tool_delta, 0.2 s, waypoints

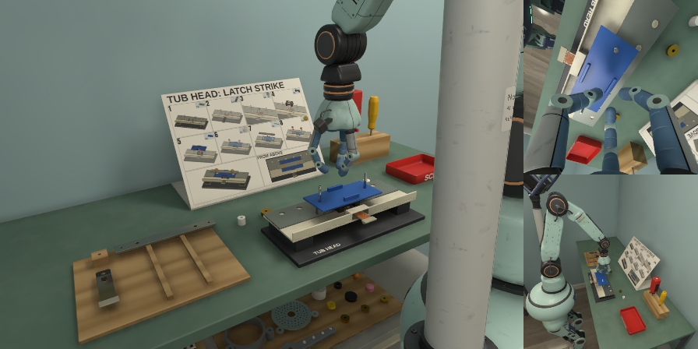R 148 293 723, 0 100 1, -48 -1 88, 28, tips 0 -22 147, 19 11 147, -19 11 147. Base. Camera 422, -2 39 92, 100 4 0

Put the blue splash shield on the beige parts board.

R500501516501501500491t500505498i493496497m507496497 B500500500
